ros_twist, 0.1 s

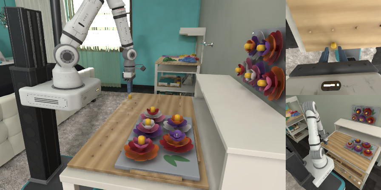R 392 208 827, -1 1 -100, -3 -100 -1, 29. Base. Camera 647 -823 1148, -16 94 -32, 99 17 1

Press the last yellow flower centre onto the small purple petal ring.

twist: {linear: {x: -0.009, y: 0.000, z: -0.082}, angular: {x: 0.00, y: 0.00, z: 0.00}}
gripper: {position: 0.029}
cmd_vel: {linear: {x: 0.000, y: 0.000}, angular: {z: 0.00}}
